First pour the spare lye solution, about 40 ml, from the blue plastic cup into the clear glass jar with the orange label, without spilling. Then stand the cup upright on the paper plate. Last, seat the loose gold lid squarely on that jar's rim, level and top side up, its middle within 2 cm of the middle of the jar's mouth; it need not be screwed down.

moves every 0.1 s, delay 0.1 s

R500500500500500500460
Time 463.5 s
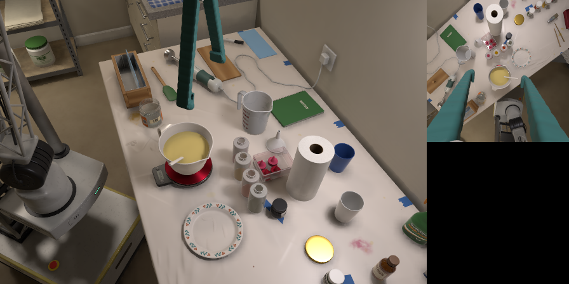C550 R493652433500600500459500409190e367571431

R504502501500501500460
R509505501499502499460
R518510502498503498460
R527514505497505496460
R538520507496506495460
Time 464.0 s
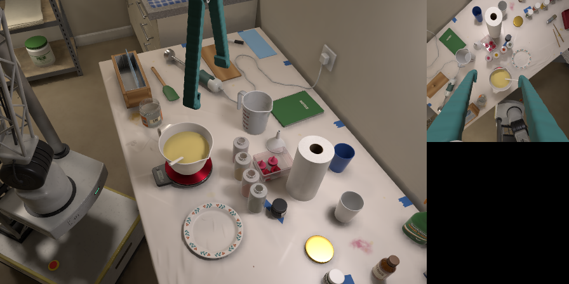C550 R499655434502600498456499410167e369572431

R544522510495507494460
R548525513495508493460
R548525514495508493460
R549526514495508492461
R549526515495507492500
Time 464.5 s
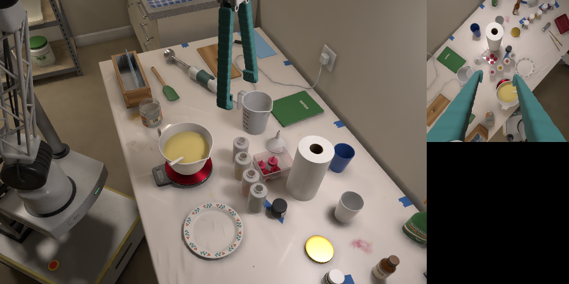C550 R522667440509599488444495417122e384575436

R548525515494507492500
R548526515494506492500
R548526514494506491500
R548526512494506491500
R549527513494505491500
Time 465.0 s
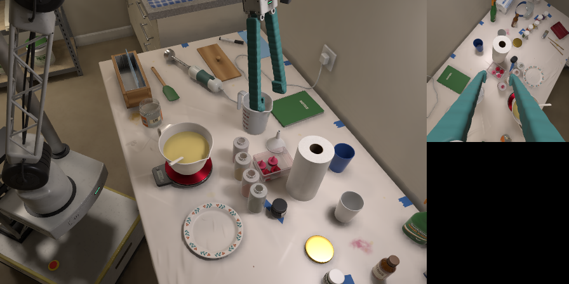C550 R548681448518595475433494426096e401582445

R549527511494505492500
R548526510494504492500
R549527508493504491500
R549527506493504491500
R550527504493504491500
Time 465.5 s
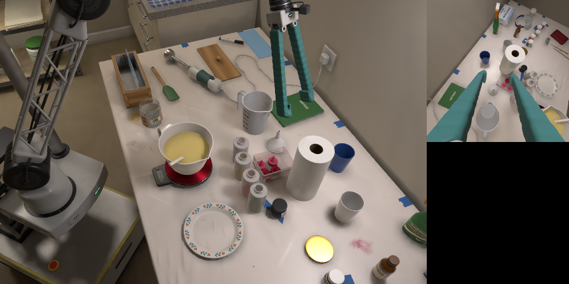C550 R573695453526589463426494433096e420594456

R550527499493503491500
R549527496493503490500
R548528490493502490500
R546528485492502490500
R541525480493502491500
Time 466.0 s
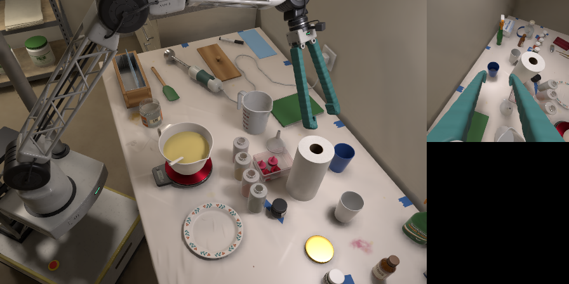C550 R599711452534580450421496439096e439609465

R533523478494501492500
R522518479495500493500
R514512485496500494500
R506505491
R502503496
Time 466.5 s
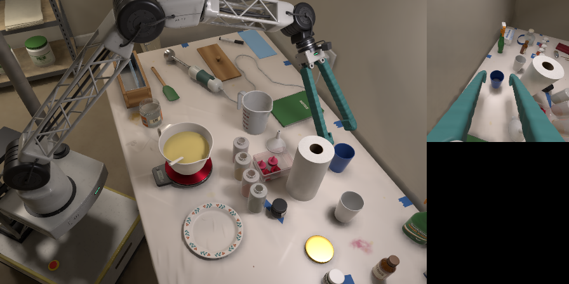C550 R612720443541571443419500442096e449617466

hold
hold
hold
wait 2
R501504498
R503510496
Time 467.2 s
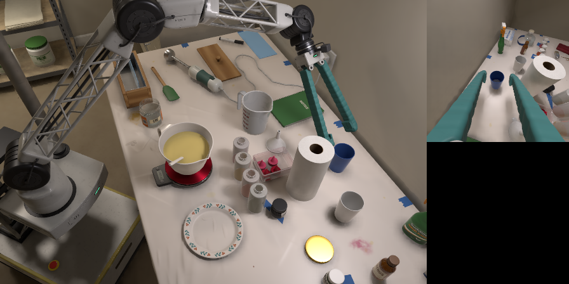C550 R613721442542571443419500441096e449617466

R506518493
R507524491
R508531489
R509533488
R509531488
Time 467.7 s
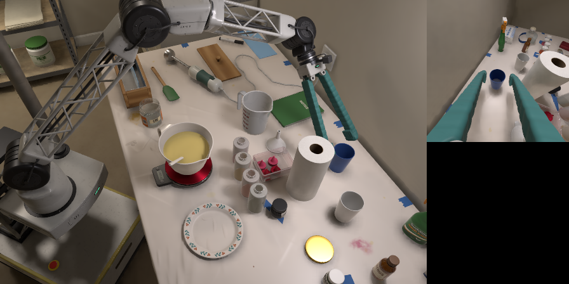C550 R616731438541571443419500442096e453621465

R507527490
R504520493
R502513496
R502506498
R501502499
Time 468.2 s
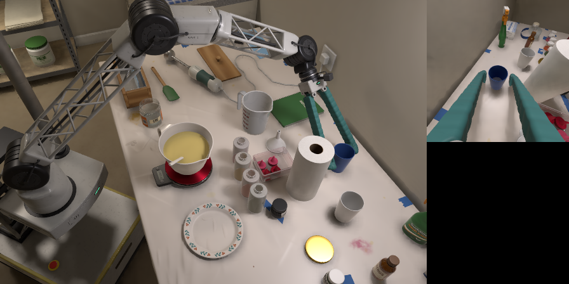C550 R619744434541571443419500442096e458626464

hold
hold
hold
R500500500500500500466
hold
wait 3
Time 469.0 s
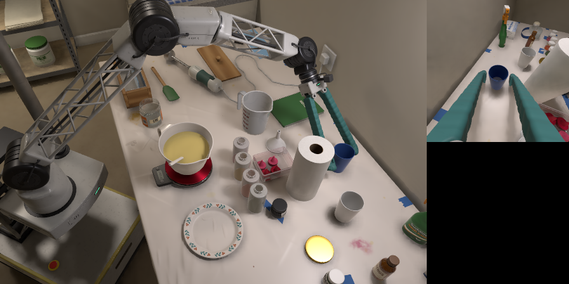C550 R619745434541571443419500441094e458626464

hold
hold
hold
hold
hold
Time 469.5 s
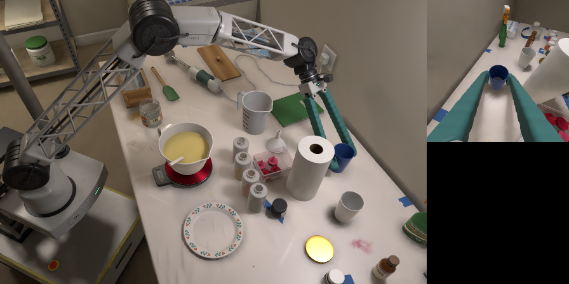C550 R619745434541571443419500441072e458626464

R500498499
R500493499
R500486500
R499475501
R498466502
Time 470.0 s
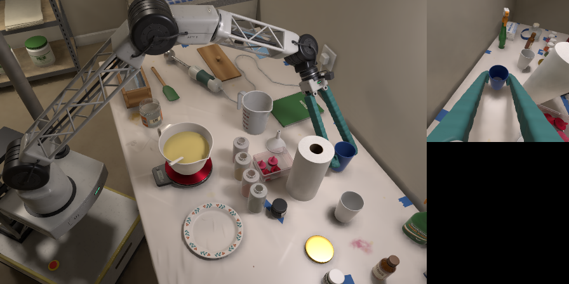C550 R619741434542571443419500441072e458625463

R497460503
R497461504
R497471504
R498481503
R499491501
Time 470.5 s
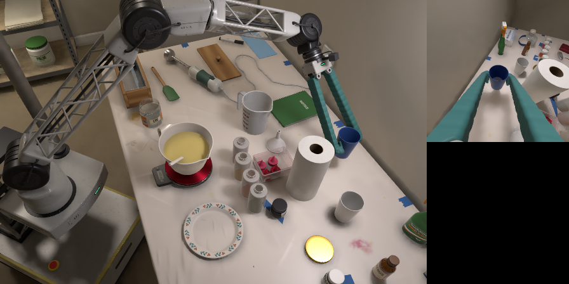C550 R618723436541571443419500441072e453620463

hold
hold
hold
R496496503500499500500
R492492506500497500500
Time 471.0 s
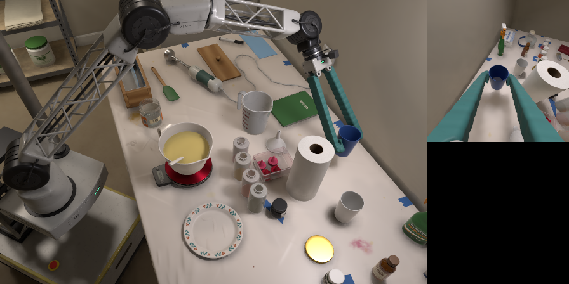C550 R618722436541571443419500441072e453620463

R486485512500496500500
R480482517501495501500
R471477522501493501500
R464474524501491501500
R459473527501491501500
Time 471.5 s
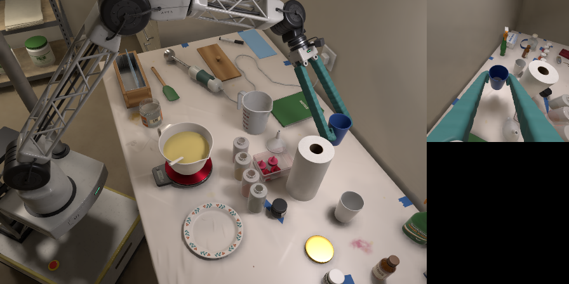C550 R607713444548570447426500433072e441609463

R456474526501491502500
R454477524501491502500
R452478523502490502500
R451480521502490502500
R449481520501490503500
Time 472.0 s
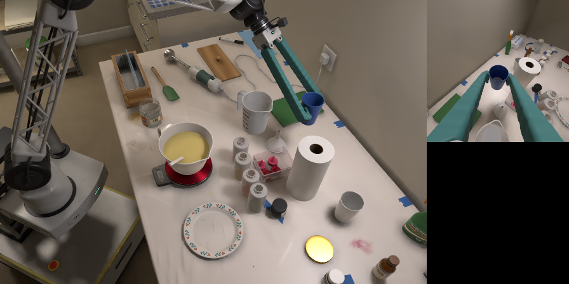C550 R584701457558569456439501421072e412590460

R448483519501490503500
R447485517502491503500
R446487516504490505500
R446489515506490507500
R446490514507490508500
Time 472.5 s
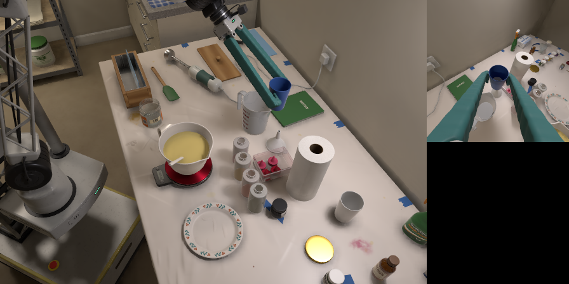C550 R556693467563572470455501411072e381576452

R445491514507490509500
R444493513507489510500
R444495513507489511500
R444496512508489511500
R444498512507489511500
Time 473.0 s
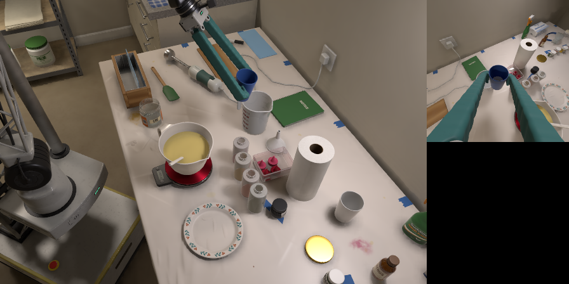C550 R526690474556582490473506404072e354569440

R443499511506489511500
R443501511506489511500
R443501510505489512500
R443503510505488512500
R443505510504488512500
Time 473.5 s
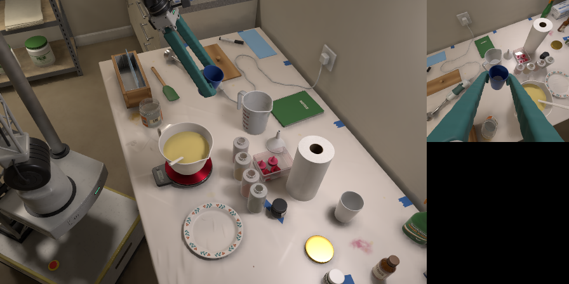C550 R496690479543590508491513401072e334568431

R443506509504488511500
R444508509503488511500
R444508508503488511500
R444511508502488511500
R444511508502488510500
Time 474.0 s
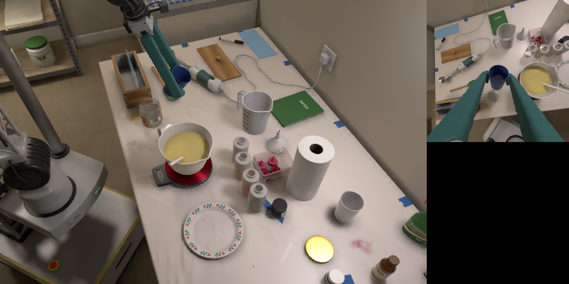C550 R469694483526595519507518402072e321568427

R444513509501488510500
R445514508501487510500
R445517508500487509500
R446518508500487509500
R448520508500488508500
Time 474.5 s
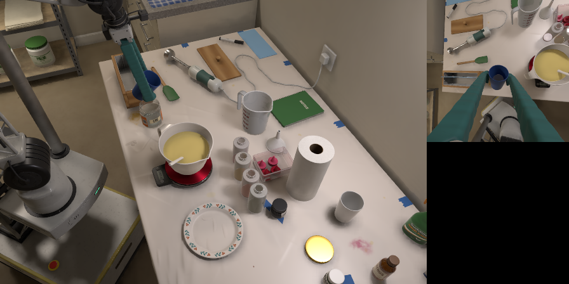C550 R437703488507597524528521406072e312569424

R451520507501488508500
R459518507501490507500
R467515506500492505500
R477511505500494504500
R485507503500496503500
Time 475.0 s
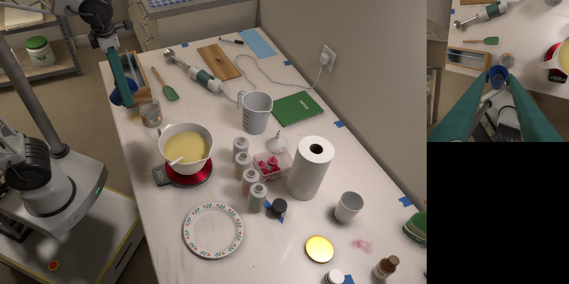C550 R415712491494597523541523412072e308569421

R493504502
R498501501500499501500
hold
hold
hold
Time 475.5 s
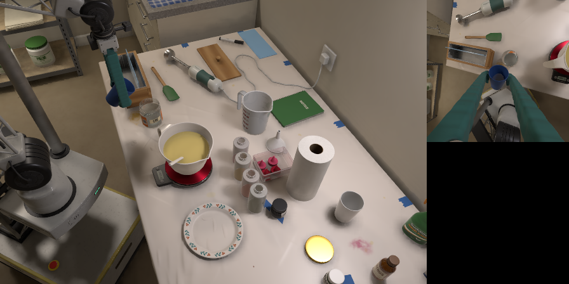C550 R412714492492597523543524413072e309569421

R501503500500500502500
R504506500499500505500
R508511501498500509500
R510515502497500513500
R511515503496500515500
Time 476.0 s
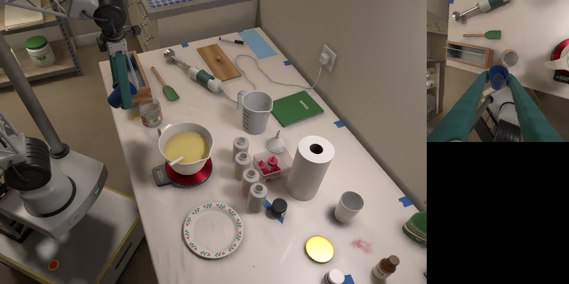C550 R414717492483596522541527413072e318568425

R510513502496500515500
R509510502496500515500
R508508502497500515500
R507505501498500513500
R504501500498500510500
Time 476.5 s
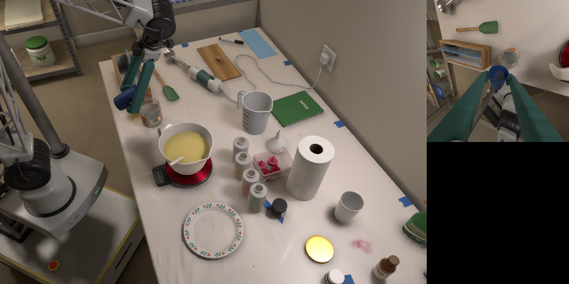C550 R419723493457589515533531411072e353569438

R503499500498500508500
R502499501498500508500
R502499501498500509500
R502499500498500509500
R503498500499500508500
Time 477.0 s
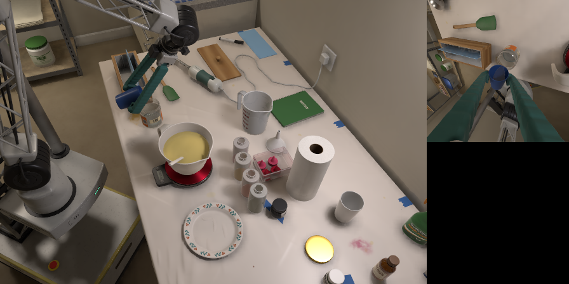C550 R421723493444582512528533410072e372573444

R502498500499500508500
R502498500498500508500
R502498501498500508500
R502498501499500508500
R503497500499500508500
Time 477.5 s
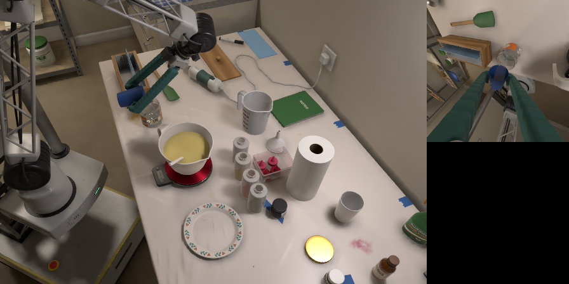C550 R422722494433574510523534409072e386577448

R503496500498500509500
R503496501498500509500
R504496501498500510500
R504496501498500511500
R505496501498500512500
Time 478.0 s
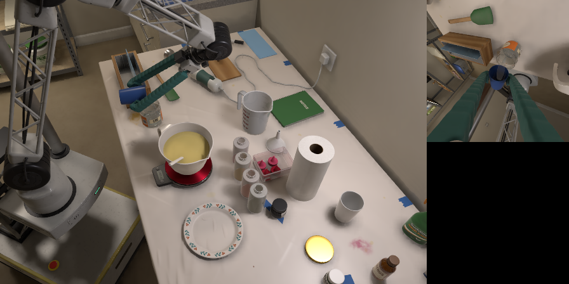C550 R424720494422562508518534408072e401583452

R505496501498500513500
R505497500498500511500
R503498500498500508500
R501498500499500505500
hold
